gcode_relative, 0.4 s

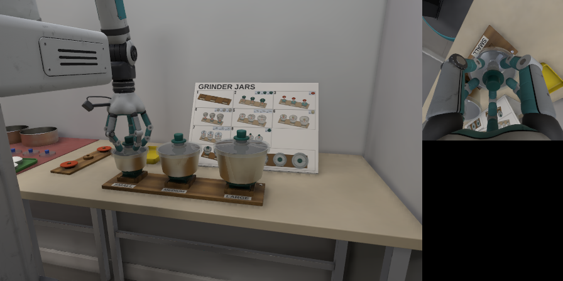R 447 48 124, 0 0 -100, 96 -27 0, 58, tips 0 -37 147, 34 -12 146, 22 30 147, -21 30 147, -35 -11 146. Base. Camera -237 -368 346, 93 23 -27, 24 -97 -1

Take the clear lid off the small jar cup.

G91 G1 X-0.1 Y0.2 Z-0.6 A0.0 B0.0 C0.0 S48.0
M100 (thumb) 0.0 5.9 -0.1
M100 (index) -4.3 2.2 0.9
M100 (middle) -3.2 -3.7 0.4
M100 (ring) 3.6 -3.8 0.5
M100 (little) 4.3 1.2 0.9
